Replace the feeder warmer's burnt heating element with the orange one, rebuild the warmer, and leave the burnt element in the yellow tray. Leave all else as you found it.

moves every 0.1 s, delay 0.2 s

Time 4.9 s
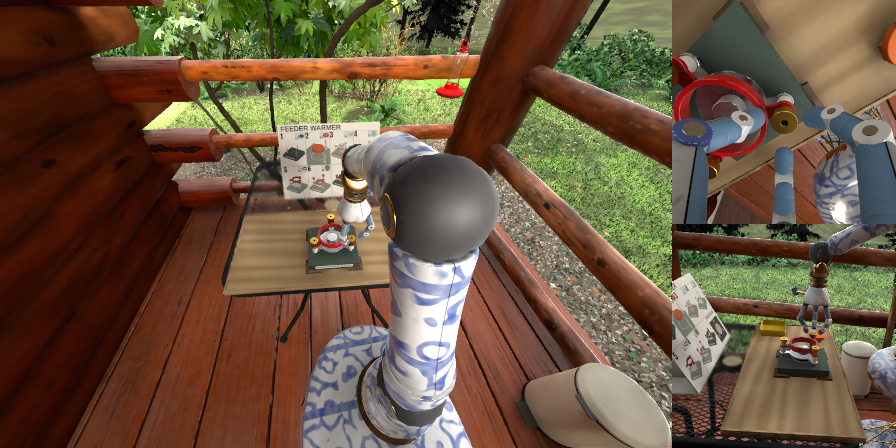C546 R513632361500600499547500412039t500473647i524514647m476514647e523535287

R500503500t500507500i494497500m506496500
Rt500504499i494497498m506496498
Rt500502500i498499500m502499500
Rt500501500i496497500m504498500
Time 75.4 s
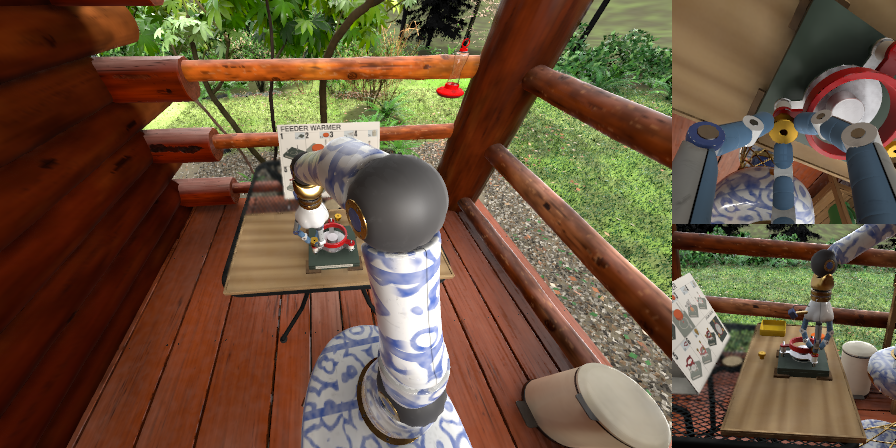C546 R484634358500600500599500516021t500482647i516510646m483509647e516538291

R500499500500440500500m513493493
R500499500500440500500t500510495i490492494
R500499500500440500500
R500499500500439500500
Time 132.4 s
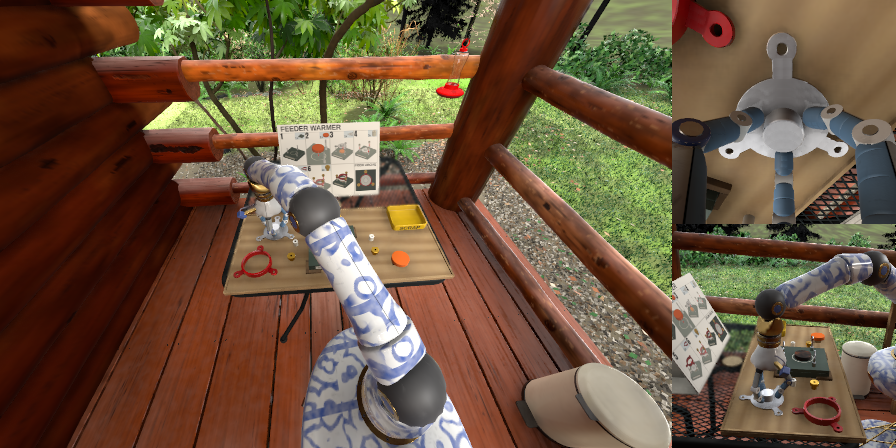C546 R444654389501600500492500600041t500471646i525514646m475514646e491573325

R500487500t500490500i508505500m491505500
R504476498t500486500i512507500m488507500
R514467494
R527465489
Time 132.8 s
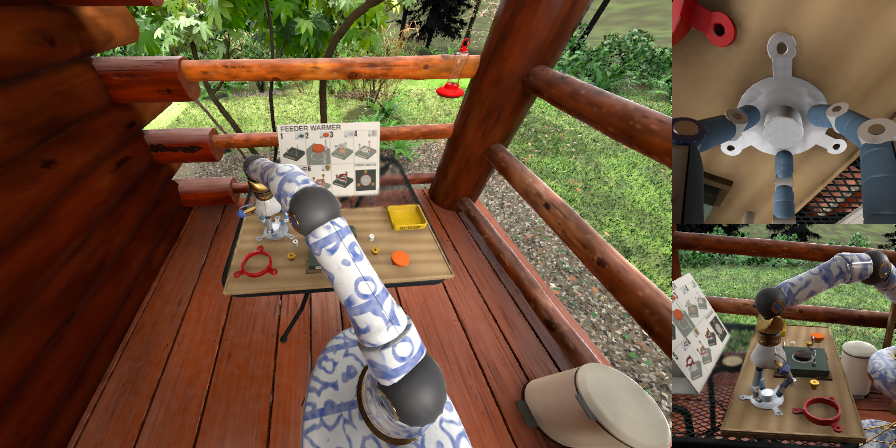C546 R444652389501600500492500600051t500466646i529517646m471517646e491572325

R539472484
R547480481
R552486480
R553491479
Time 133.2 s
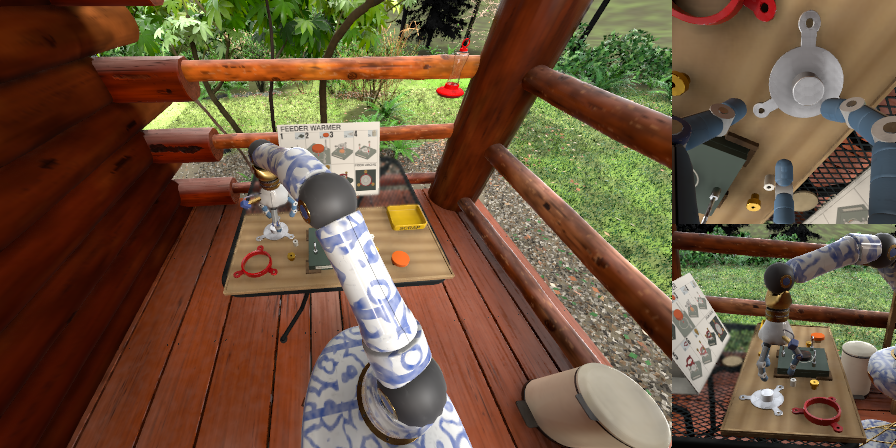C546 R454639385500600501492499600072t500456646i538522646m462522646e499559318

R554494479
R553496479499501499500
R552498480
R546499482
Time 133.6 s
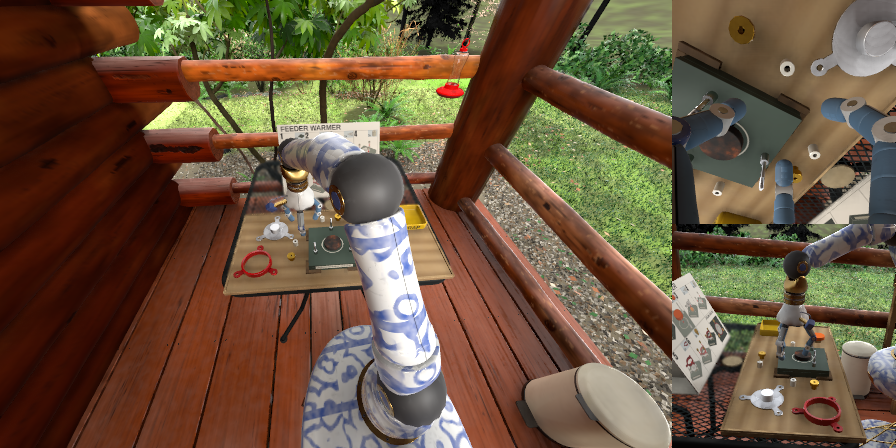C546 R476635376500600501492499600073t500455646i538522646m462522646e512545307

R534499487
R521500492
hold
R503500499
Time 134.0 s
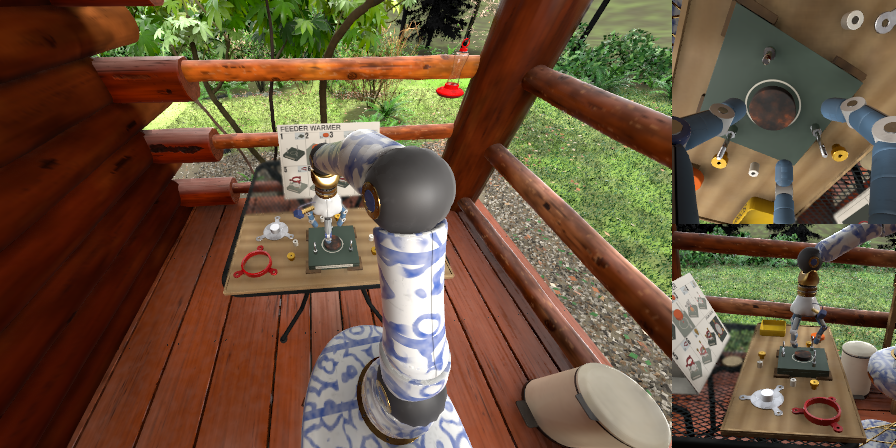C546 R496634369500600501493499600073t500455646i538522646m462522646e522539297

hold
hold
R500508500
R499516499
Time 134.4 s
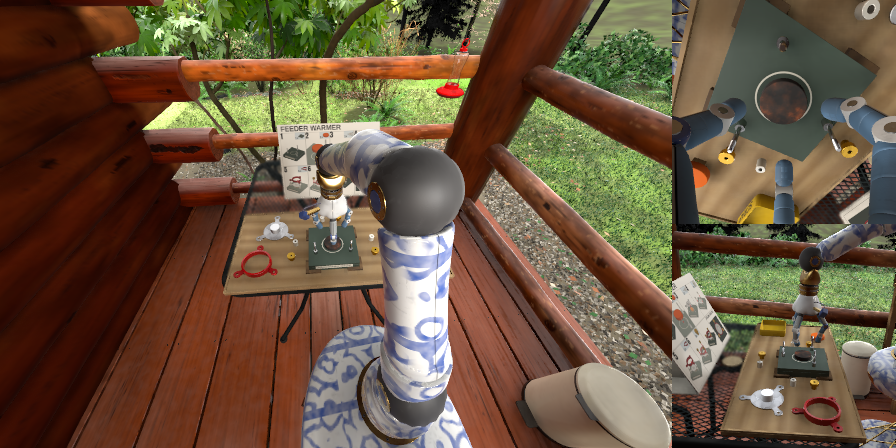C546 R498634368500600500493500600073t500455646i538522646m462522646e522538297

R500524499
R500527500
R500524500
R500517500t500502500i498499500m502499500
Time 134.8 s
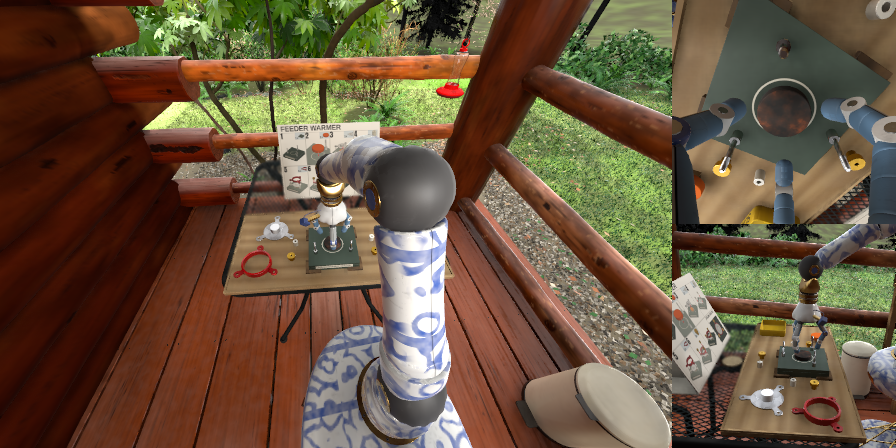C546 R498642368501600500493500600073t500455646i538522646m462522646e521540299

R500509500t500508500i493496500m507496500
R500503500t500512500i490494500m510494500
R500500500t500511500i490494500m510494500
Rt500502500i496498500m503498500
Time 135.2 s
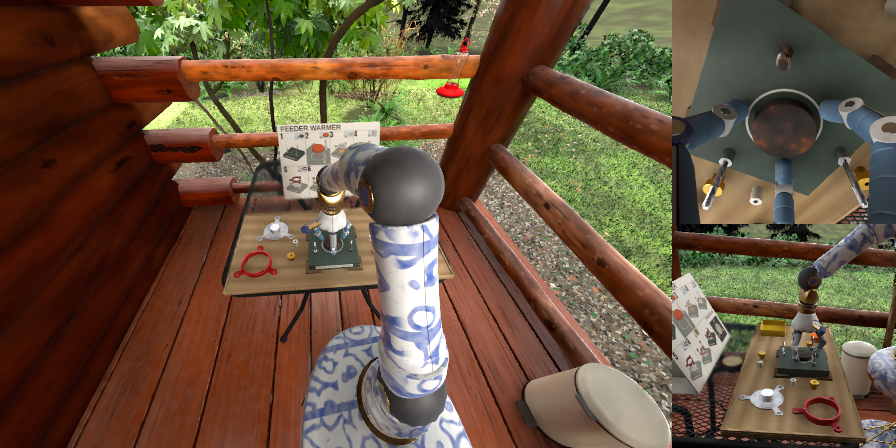C546 R498648368501600500493500600065t500460646i535520647m465520646e520541303

Rt500506499i491495498m508495498
Rt500511497i485492495m514492495
R500498500t500513496i484491494m517491494
R500491500
R502482501
R512478506
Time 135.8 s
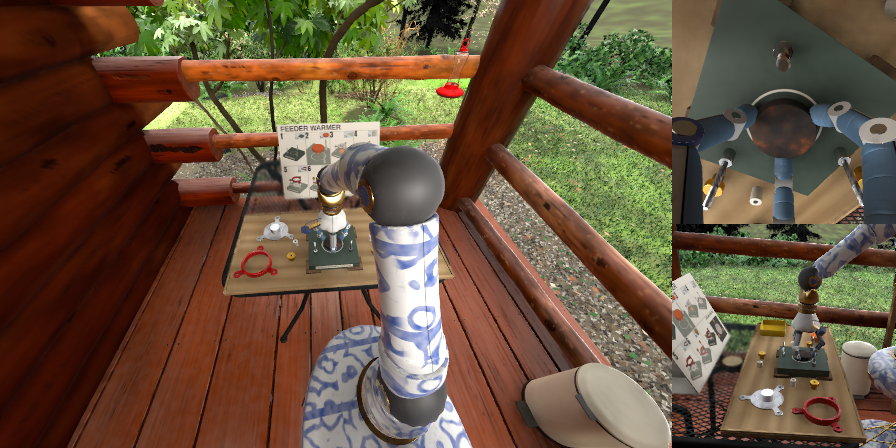C546 R498648368501600500493500600051t500467646i529516646m471517646e520541303

R523479512
R536485519
R545492524
R549497527
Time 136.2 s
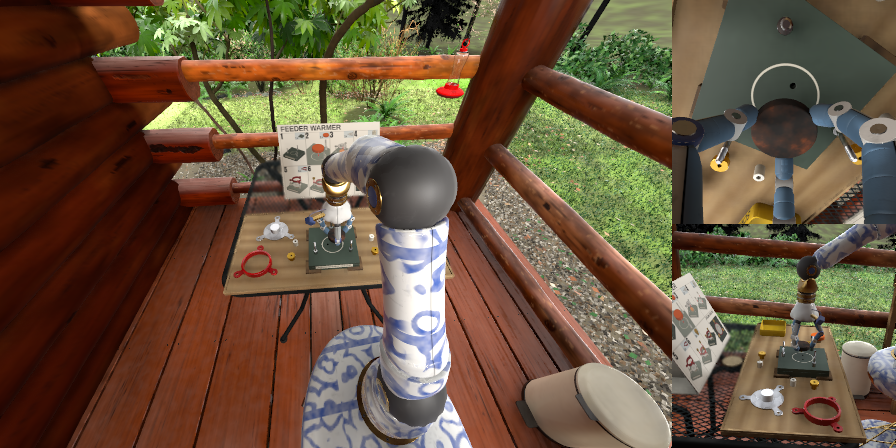C546 R503640371500600500493500600051t500467646i529516646m471517646e522540300

R550498527
R550499526
R550500526
R549501526
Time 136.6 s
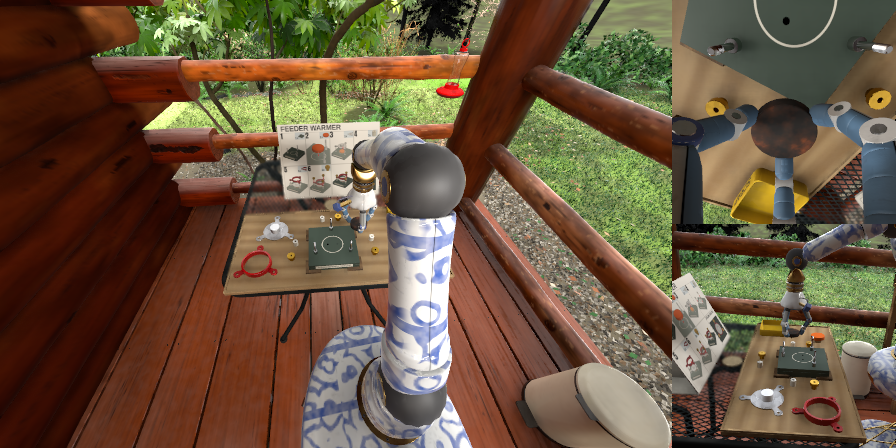C546 R523638381500600500493500600051t500467646i529516646m471517646e528542307

R549502527
R549503527501500499500
R549504526
R547505525
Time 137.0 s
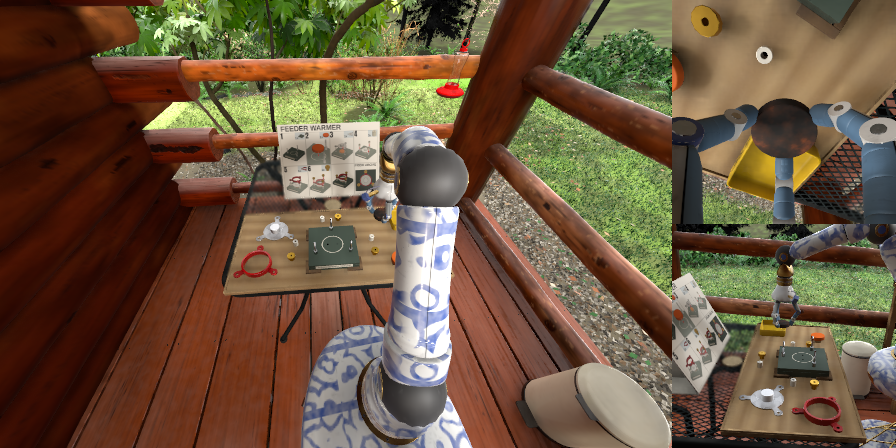C546 R546638394500600500493500600051t500467646i529516646m471517646e537551319

R544507523m515490494
R532509517
R519510510
R509506505
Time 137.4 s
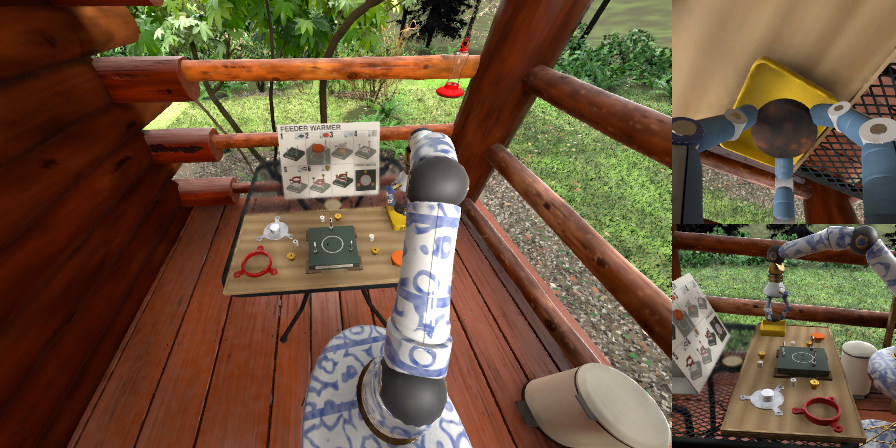C546 R564640404500600500493500600051t500467646i529516646m471517646e544559327

hold
hold
hold
hold
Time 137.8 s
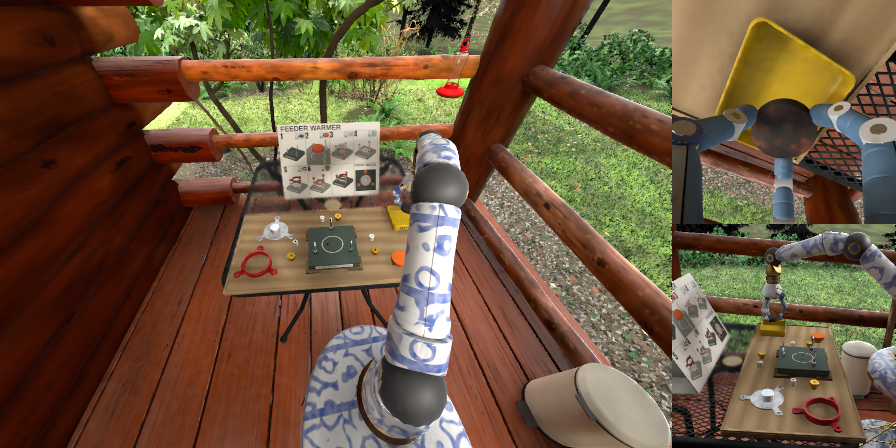C546 R569643407500600500493500600051t500467646i529516646m471516646e547563330

R497507501
R495514501
R496519501
R499520500
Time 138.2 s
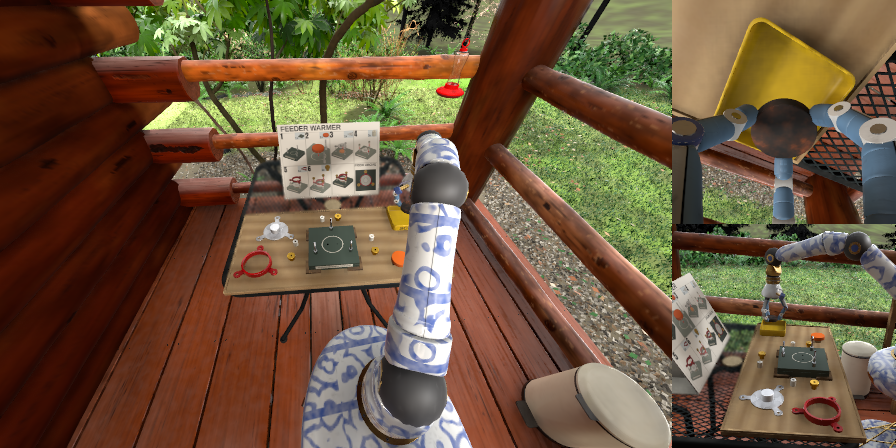C546 R569644407500600501493500600051t500467646i529516646m471516646e546563330

R500516500
R500509500
hold
hold
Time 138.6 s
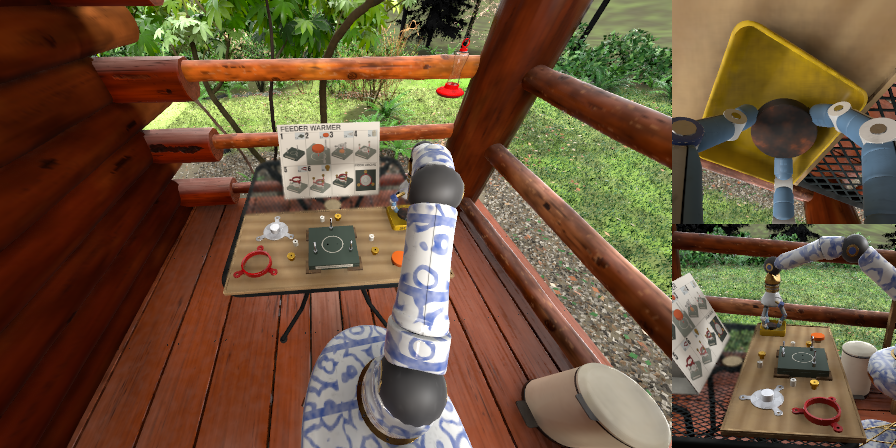C546 R568652407500600500493500600051t500467646i529516646m471516646e546565332

R500500500
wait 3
R500501500
hold
hold
Rt500509497i489493496m512494496
Rt500503499i496498499m504498499
Rt500499500i501500500m499500500
Rt500499500i501501500m499500500
Rt500498500i501501500m498501500
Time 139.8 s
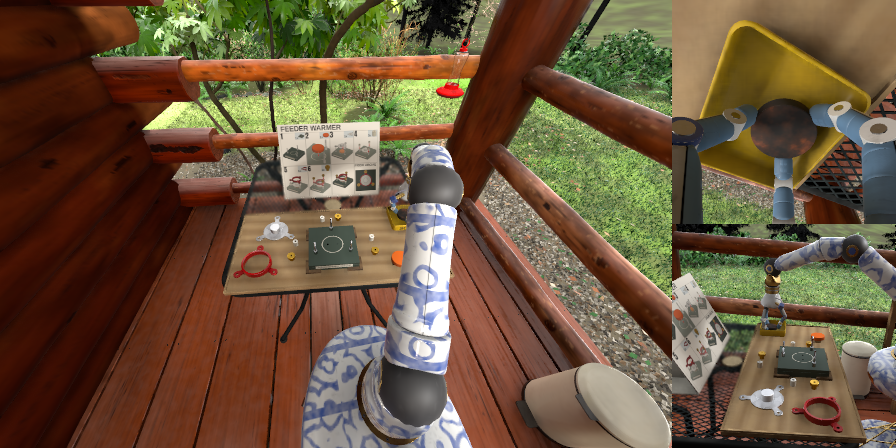C546 R568653407500600501493499600052t500466646i529517646m470517646e546565332

Rt500498500i502501500m498501500
Rt500494500i505503500m495503500
Ri505503500
hold
hold
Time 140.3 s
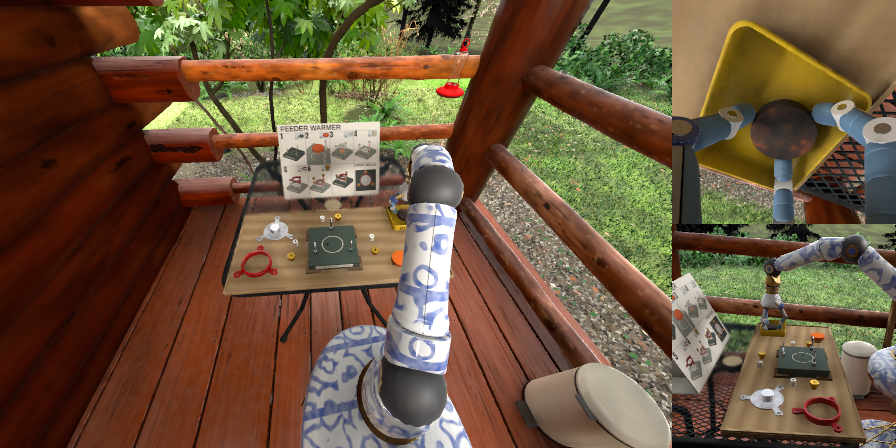C546 R568653407500600501493500600058t500463646i532518646m467518646e546566332

R500498500t500497500i503502500m497502500
R500490500i503502500
R500482498
R497481490
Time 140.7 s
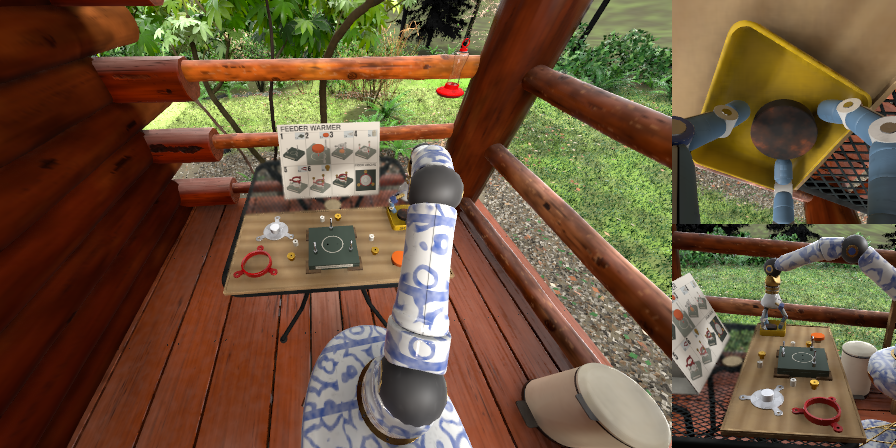C546 R568653407501600501493500600067t500458646i536521646m464520646e546565332

R494485480
R491491466
R489497455
R487500449
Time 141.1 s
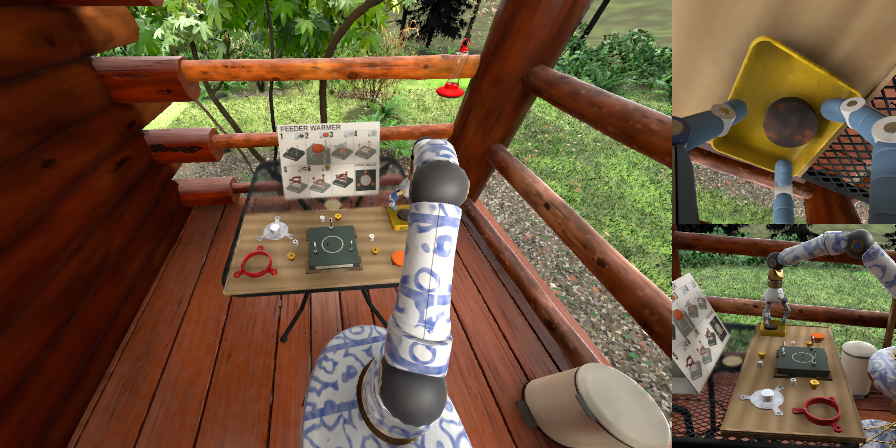C546 R566646403501600501493499600072t500456646i538522646m462522646e545559327

R486501448499499500500
R486501448
R486501448
R486502450
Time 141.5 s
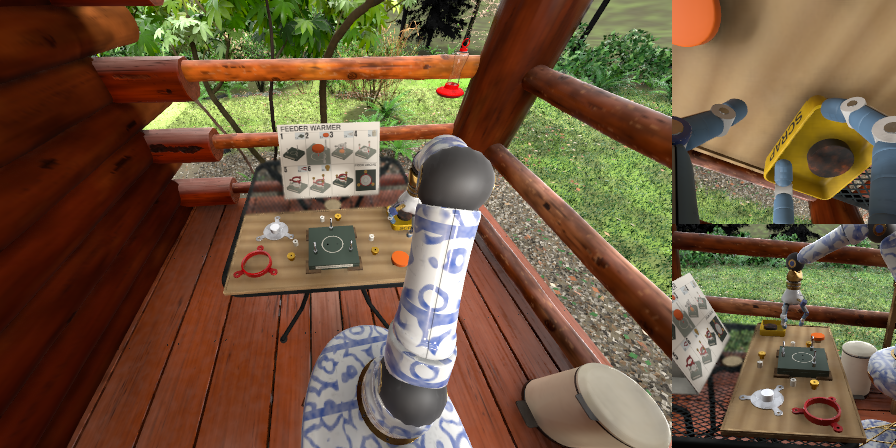C546 R561646382501600502492498600072t500456646i538522646m462522646e541546311

R488503454
R491503465
R494504477
R496503489
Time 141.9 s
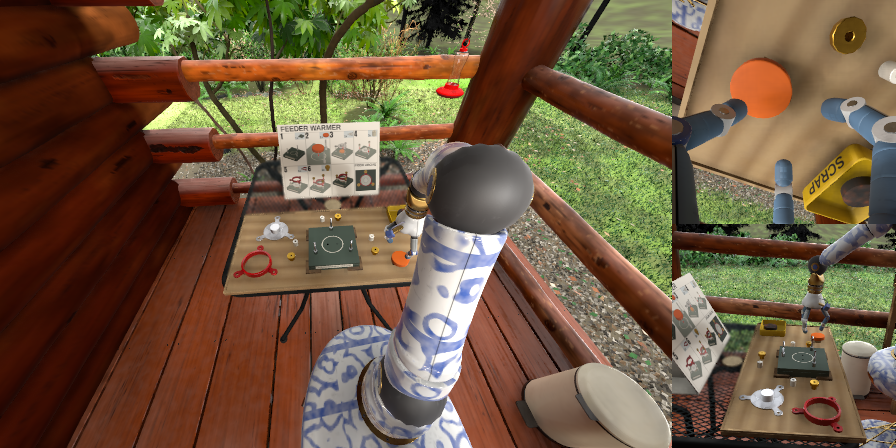C546 R556647361501600502492498600072t500456646i538522646m462522646e538537295

hold
hold
hold
R499505501
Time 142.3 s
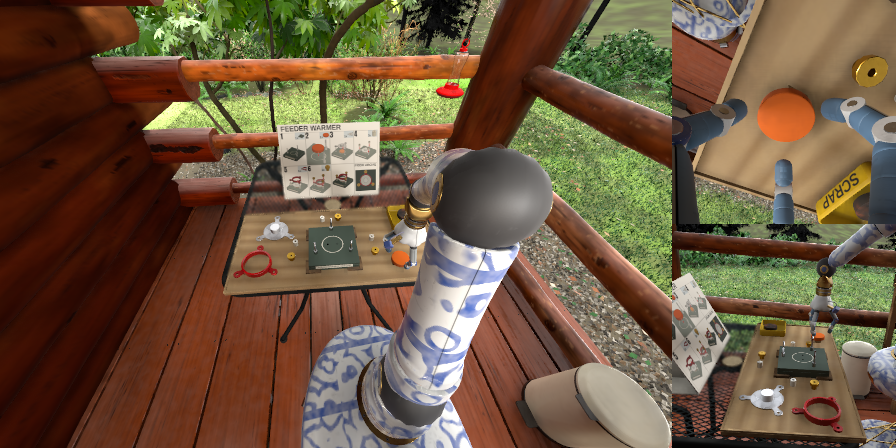C546 R554648355501600501492499600072t500456646i538522646m462522646e537536291

R498511501
R499513501
R500511501t500502500i498499500m502499500
R500507501t500508500i493496500m507496500
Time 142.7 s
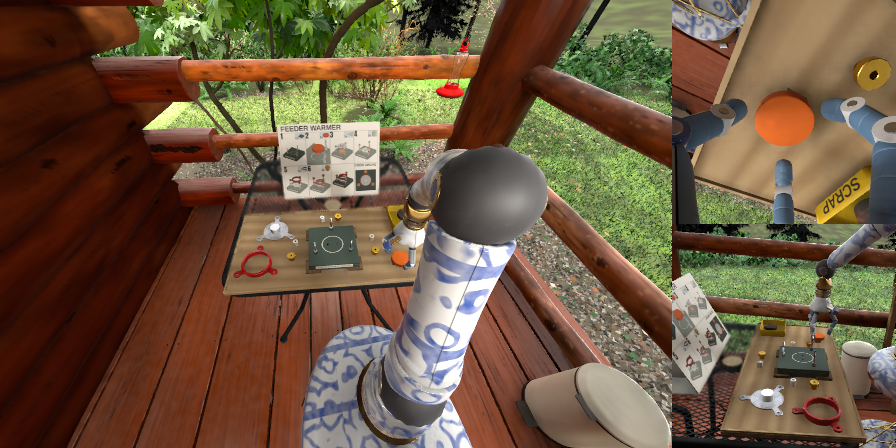C546 R554650355501600500492500600072t500456646i538522646m462522646e537536293

Rt500511500i490494500m510494500
Rt500511500i490494500m510495500
R500500500t500502500i496498499m504498499
Rt500506498i491495497m509495497
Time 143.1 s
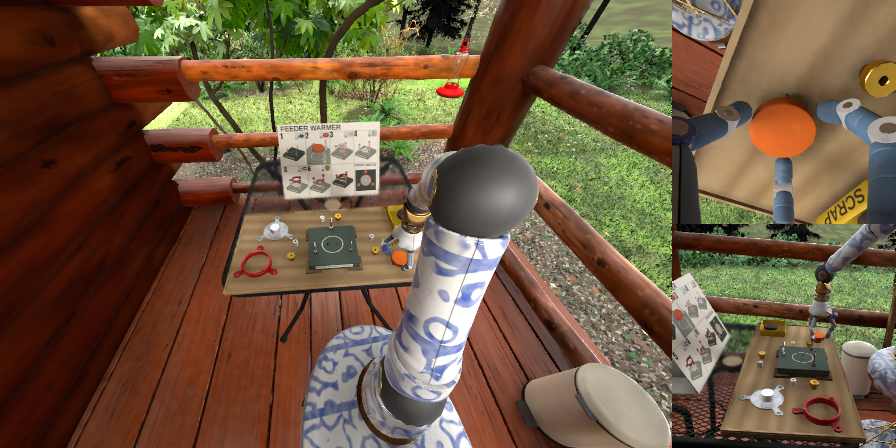C546 R554653355501600500492500600056t500464646i532518646m468518646e537537295

Rt500511496i485492494m515492494
R500498500t500513496i485491495m515491495
R500490499t500512497
R499480500
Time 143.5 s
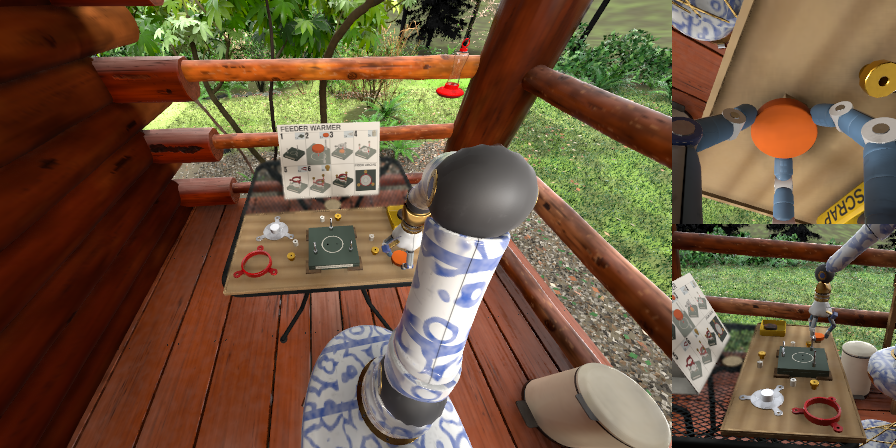C546 R554653355501600500492500600051t500466646i529517646m471516646e537537295

R492469501
R483463504
R470466506
R460473509
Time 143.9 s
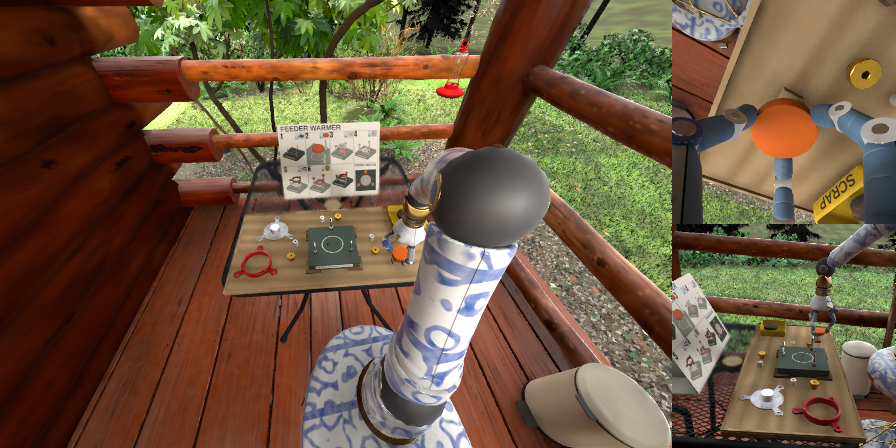C546 R552645356501600501492499600051t500467646i529517646m471516646e536535290

R453481511500499501500
R451488511
R449492511
R449495511
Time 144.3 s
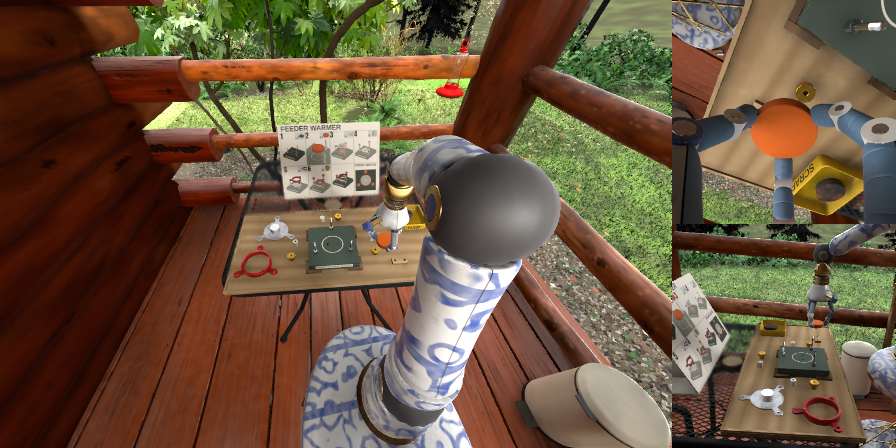C546 R537633359501600501492499600051t500467646i529517646m471516646e533534286

R449498512
R450502511
R455512510
R462521509500499501500
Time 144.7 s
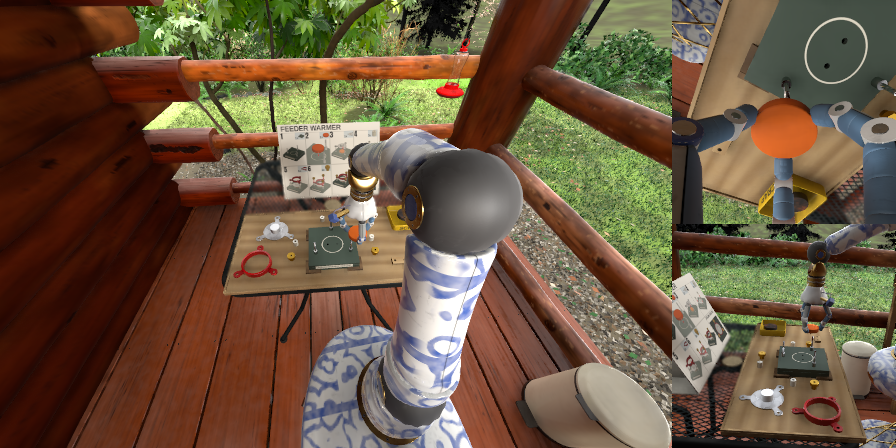C546 R512631364501600500491500600051t500467646i529517646m471516646e527536292

R475527506
R488527503
R497519501
R500510500
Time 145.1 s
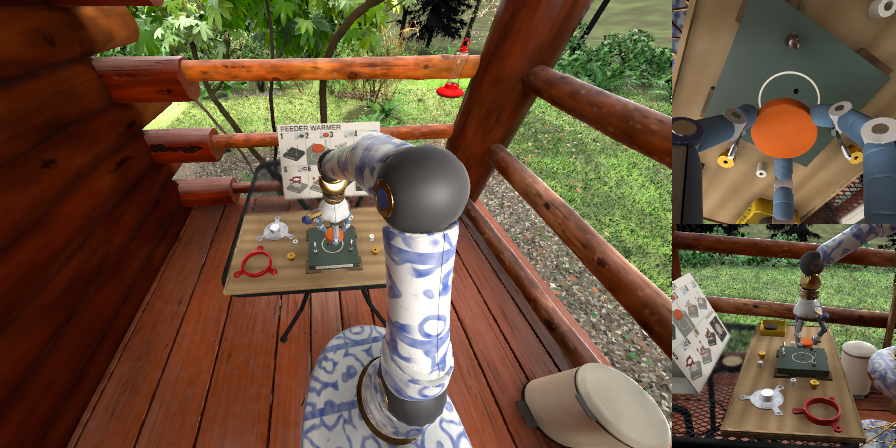C546 R499639367501600500490500600051t500467646i529517646m471516646e523539299

hold
hold
hold
hold
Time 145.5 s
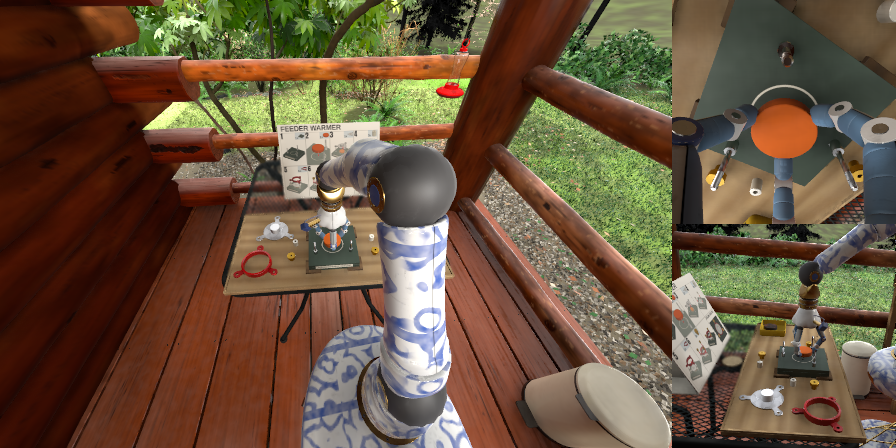C546 R497644367500600500490500600051t500467646i529517646m471516646e522540301

R500500500
R500502501
R501504501
R501505501500501500500
R501505500
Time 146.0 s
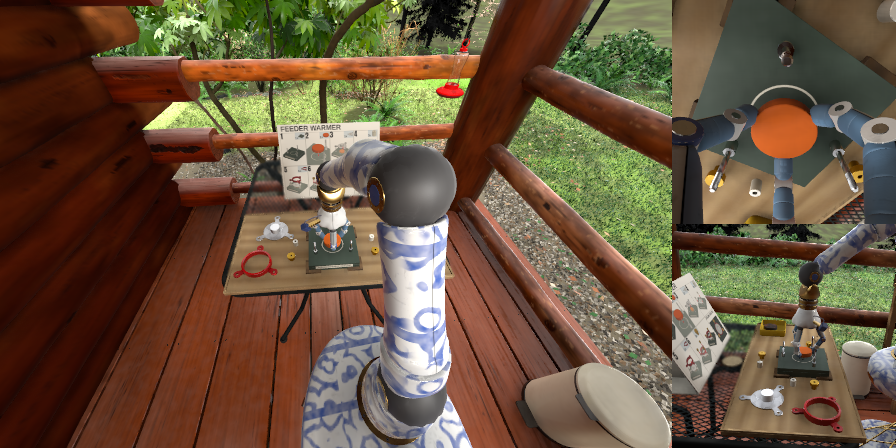C546 R498645368500600500490500600051t500467646i529517646m471516646e522541302

R500505500
R500505500
R500505500
R500504500
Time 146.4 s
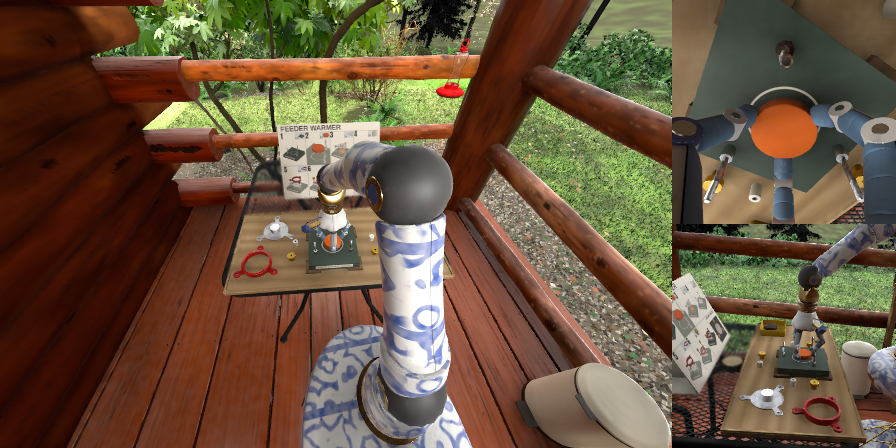C546 R498647368500600500491500600051t500467646i529517646m471516646e522541303

R500502500
R500499500
hold
R500500500
hold
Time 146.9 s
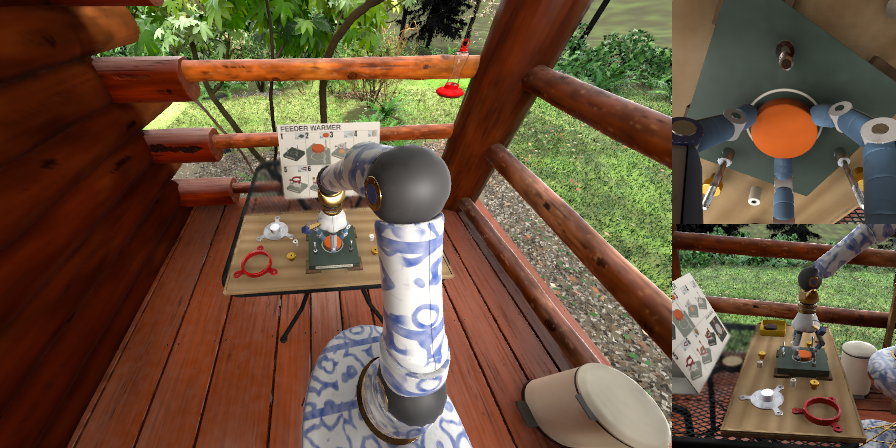C546 R498648368500600500491500600051t500467646i529517646m471516646e522541303

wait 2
Rt500507498i492494498m508495498
Rt500501500i499499500m501499500
Rt500499500i501500500m499500500
Rt500498500i501501500m499501500
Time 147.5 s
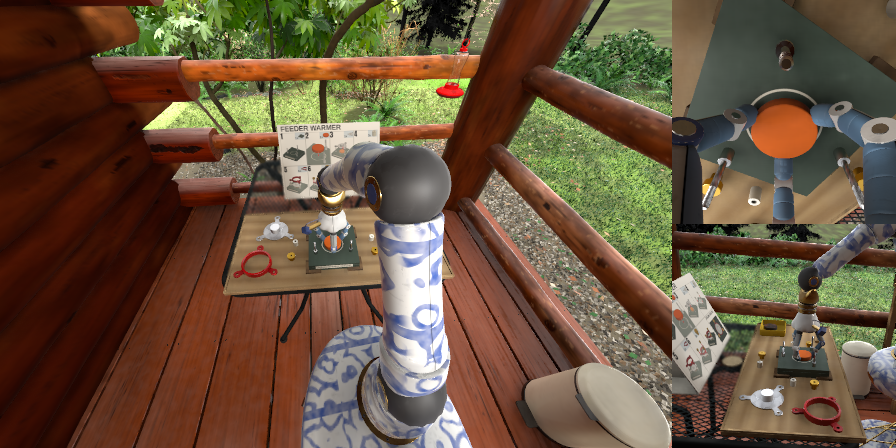C546 R498648368500600500491500600051t500467646i530517646m471516646e522541303

Rt500498500i501501500m498501500
Rt500498500i502501500m498501500
Rt500495500i504503500m495503500
hold
Rt500496500i503502500
Ri502501500
R500496500
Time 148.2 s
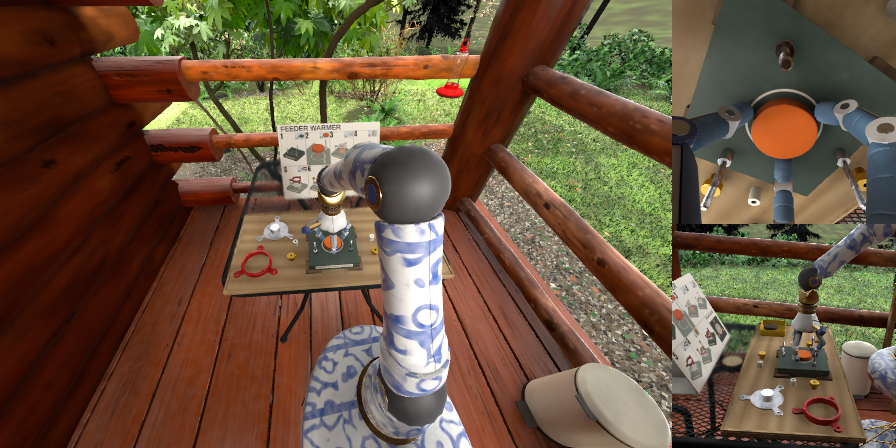C546 R498648368500600500491500600063t500461646i534520646m466519646e522541303

R500487500
R498479500t500504500i496498500m503498500
R492475502m504498500
R482477507t500504500
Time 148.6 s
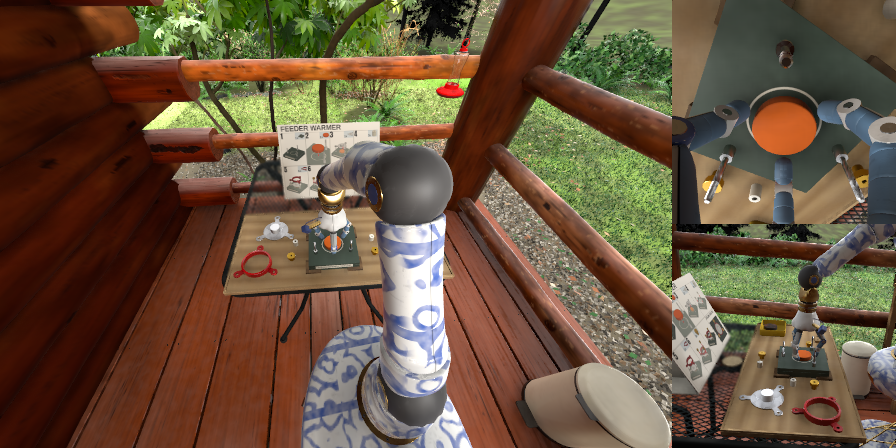C546 R498646368500600500491500600066t500459646i535521646m464520646e522541302

R468484513t500504500i496498500m504498500
R457492517t500504500i497498500m504498500
R452498519t500501500i499499500m501500500
R451501520t500505499i494496499m506497499
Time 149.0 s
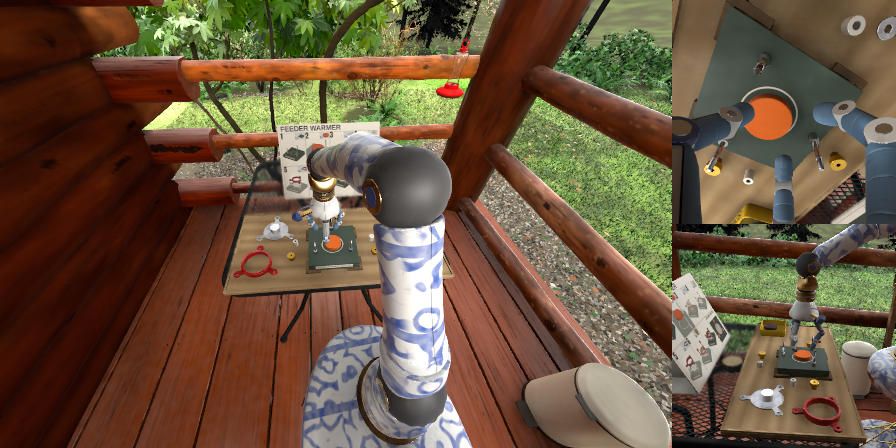C546 R490637371500600500491500600057t500463646i531519646m468518646e520541302

R451503520t500499500i500499500m500500501
R451505520t500505499i494496499m506497499
R452508520t500500501i501501501m499500501
R454512519
